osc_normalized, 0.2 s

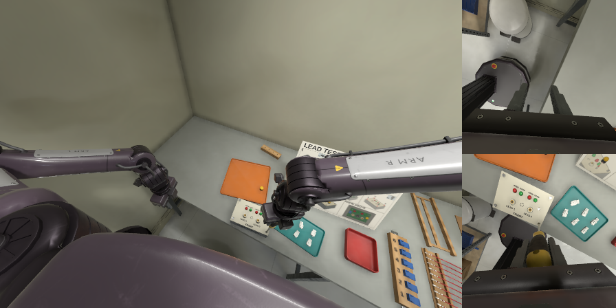R 326 -57 204, 1 0 -100, 46 -89 0, 33. L 292 366 103, 0 0 -100, 99 12 0, 42. Base. Head 20 50. Camera 127 29 756, 60 22 -77, 34 -94 0

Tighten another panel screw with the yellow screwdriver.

[0.002, -0.002, 0.000, 0.000, 0.001, -0.686, 0.99, 0.000, 0.000, 0.000, 0.000, 0.000, 0.000, 0.23, 0.000, 0.000, 0.000, 0.000, 0.000]
